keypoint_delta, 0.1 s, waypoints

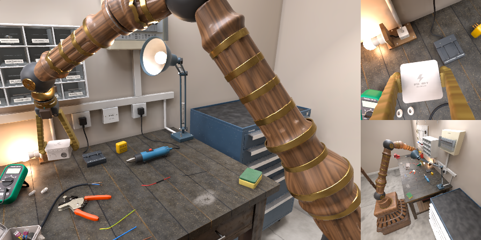R -486 405 858, -12 93 36, 95 0 31, 93. Camera 1401, 0 32 95, 100 0 0

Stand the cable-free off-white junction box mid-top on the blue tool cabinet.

R571454476506500502496499499
